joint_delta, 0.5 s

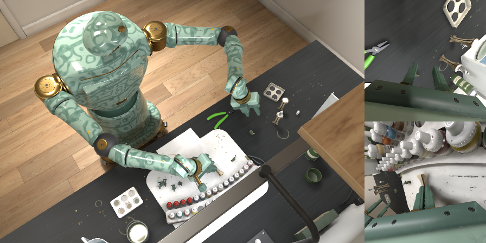R joints 101 -7 -72 38 -107 68 18, 724 135 779, 18 64 -75, 7 -77 -64, 2. L joints 100 63 -72 103 97 -116 28, 631 418 819, 35 33 -88, 63 61 48, 38. Torso joints 109. Camera 980 -179 1950, -39 25 -89, 57 82 -1

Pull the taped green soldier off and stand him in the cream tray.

R500500500500500500499498 L557363481200699452766500
